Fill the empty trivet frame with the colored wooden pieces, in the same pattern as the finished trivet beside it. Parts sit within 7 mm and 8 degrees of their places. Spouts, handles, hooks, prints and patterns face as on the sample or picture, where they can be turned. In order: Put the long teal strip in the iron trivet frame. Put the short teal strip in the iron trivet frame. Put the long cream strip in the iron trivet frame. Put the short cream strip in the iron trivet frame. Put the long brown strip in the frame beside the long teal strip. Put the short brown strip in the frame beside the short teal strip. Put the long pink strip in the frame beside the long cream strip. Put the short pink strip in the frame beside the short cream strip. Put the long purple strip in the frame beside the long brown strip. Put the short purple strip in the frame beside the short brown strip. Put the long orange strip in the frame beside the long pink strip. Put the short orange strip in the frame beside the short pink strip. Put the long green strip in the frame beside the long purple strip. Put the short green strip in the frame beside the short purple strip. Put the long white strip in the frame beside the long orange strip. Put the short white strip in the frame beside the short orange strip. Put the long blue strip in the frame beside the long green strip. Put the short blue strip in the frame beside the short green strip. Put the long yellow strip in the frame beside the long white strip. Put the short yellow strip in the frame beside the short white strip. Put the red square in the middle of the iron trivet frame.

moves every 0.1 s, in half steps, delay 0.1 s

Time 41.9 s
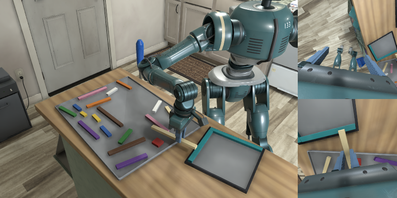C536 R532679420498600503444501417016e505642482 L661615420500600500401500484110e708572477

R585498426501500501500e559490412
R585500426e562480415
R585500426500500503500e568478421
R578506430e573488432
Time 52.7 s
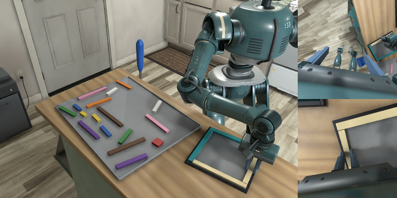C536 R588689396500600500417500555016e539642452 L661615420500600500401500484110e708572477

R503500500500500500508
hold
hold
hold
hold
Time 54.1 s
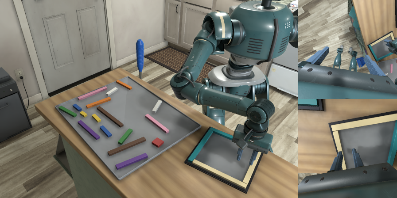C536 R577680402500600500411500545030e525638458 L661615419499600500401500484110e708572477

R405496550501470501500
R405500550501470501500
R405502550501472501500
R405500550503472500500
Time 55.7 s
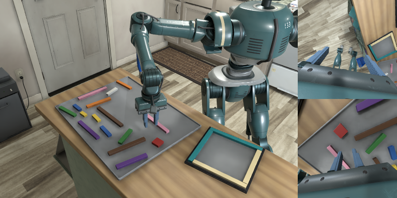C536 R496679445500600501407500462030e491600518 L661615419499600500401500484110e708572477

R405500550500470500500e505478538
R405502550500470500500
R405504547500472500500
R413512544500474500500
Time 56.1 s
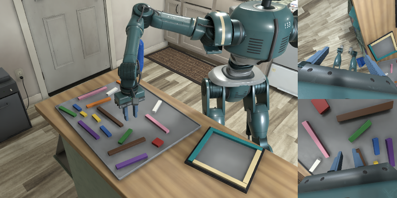C536 R475679456500600500418500443030e492596525 L661615420499600500401500484110e708572477

R423520540500476500500
R443518531501480501500
R464512518501488501500
R483506509
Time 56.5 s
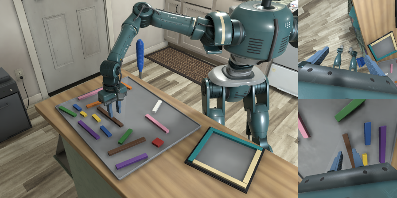C536 R461683464500600501428500431030e492597525 L661615420499600500401500484110e708572477

R494502503499498501500
R500500500
R501500499500500500500
hold
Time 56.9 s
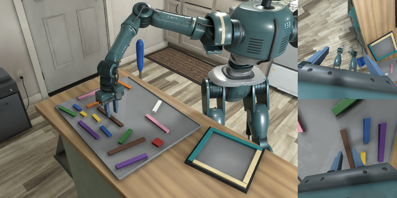C536 R459683465499600500429500430030e492597525 L661615420499600500401500484110e708572477

hold
hold
R499512501
R497524500
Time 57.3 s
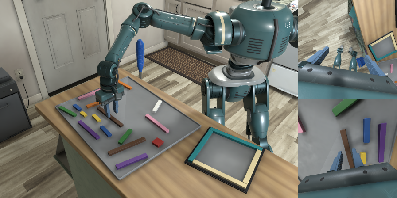C536 R459684465500600500428500430030e492597525 L661615420499600500401500484110e708572477

R497526500
R500522500
R500512500
R500504500
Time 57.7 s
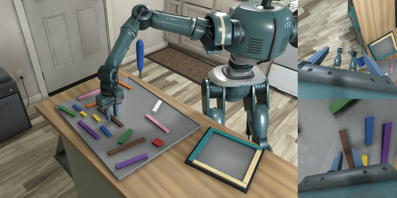C536 R459689465500600500428500430030e491598523 L661615420499600500401500484110e708572477

hold
R500500500500500500480
hold
hold
hold
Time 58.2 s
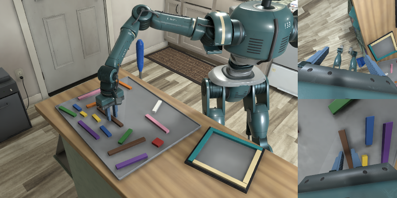C536 R459689465500600500428500430017e491598523 L661615420499600500401500484110e708572477

hold
hold
R500500500500500500494
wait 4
R500484500
R504468498
R522464494
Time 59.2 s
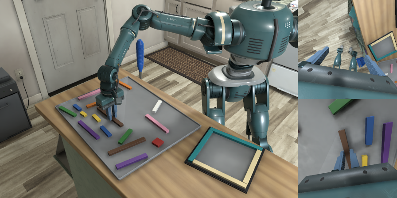C536 R459686465500600500428500430016e492597524 L661615419500600500401500484110e708572477

R548468488501498499500
R575472480504496498500
R591480474506494497500e500498500
R600490471506496497500
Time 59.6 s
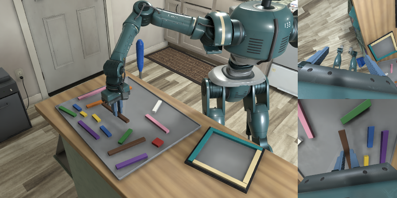C536 R471680461500600502430502429016e492595526 L661615420500600500401500484110e708572477

R601496469506496497500
R601500472506494497500
R600500471504494496500
R601500469504496496500
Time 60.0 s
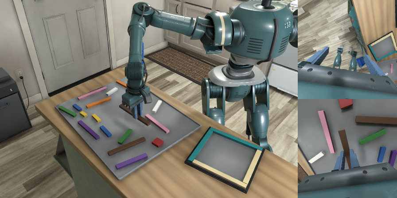C536 R492679455502600506433505426016e491597521 L661615419500600500401500484110e708572477

R601500469506496497500
R600500471504496498500
R600500471504494498500
R600500471506494497500
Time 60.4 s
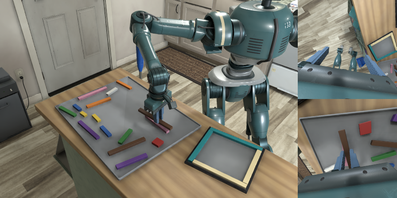C536 R514679448503600509435509425016e490606511 L661615419500600500401500484110e708572477

R600500471504496496500
R600500471503496497500
R600500471503496497500
R598500469506496497500
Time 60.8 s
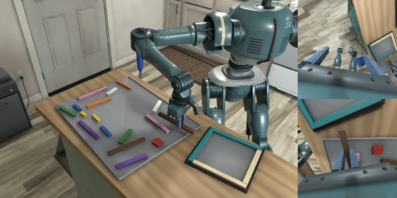C536 R536679442505599513438513423016e493620496 L661615420500600500401500484110e708572477

R598500469506494497500e542558416
R600500471504494496500e549552420
R601500469503496497500e556548421
R600502471503496497500
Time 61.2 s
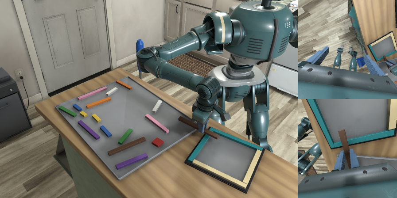C536 R557679435507598517441517421016e503633478 L661615419500600500401500484110e708571477

R598502469503496497500
R591506474504496496500
R580512477503496497500
R560514483501498499500
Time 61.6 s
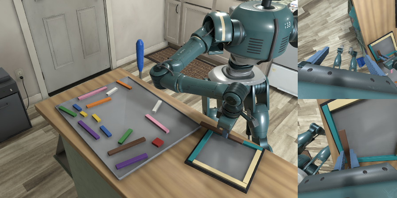C536 R577680429508598520444521420016e517639465 L661615419500600500401500484110e708572477

R538512489501498499500
R517506494
R506502497
hold
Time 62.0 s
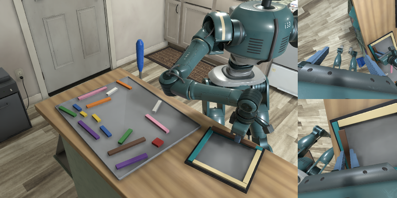C536 R585682427508597521445522419016e522641462 L661615419500600500401500484110e708572477

hold
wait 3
R500514500
R503524497
R506520497
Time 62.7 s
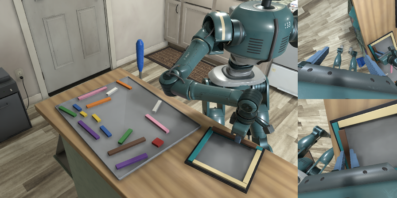C536 R585684427508598521445522419016e522642462 L661615420499600500401500484110e708572477

R506508497
R504510498498500496500
R501514501496500493500
R500512506
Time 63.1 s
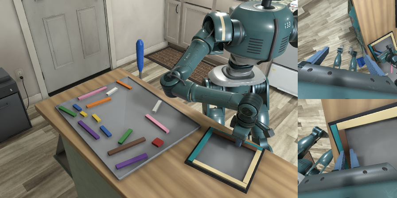C536 R586687426510597520446522419016e522643463 L661615420499600500401500484110e708572477

R502506507
hold
R500500503501500499510
R500500503501500499508
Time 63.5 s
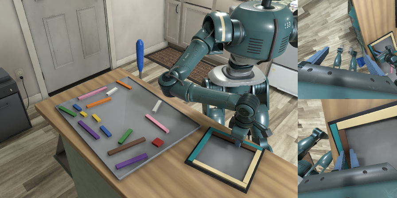C536 R586688427511598518446522419017e521643464 L661615419499600500401500484110e708572477

hold
hold
hold
hold
R500488500
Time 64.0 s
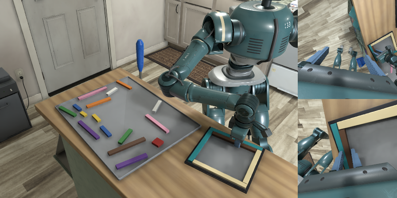C536 R586688427512597519446522419024e521643464 L661615420499600500401500484110e708572477

R497476500500502500500
R483470498500508500503
R467470496501516501500
R450470497503526503500
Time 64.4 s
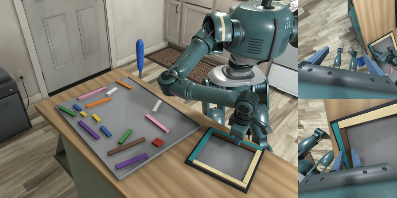C536 R583683427512597518443522421027e518641465 L661615419499600500401500484110e708572477

R436476497503534503500
R429486496503538503500
R428496495503538503500
R431500494504536504500
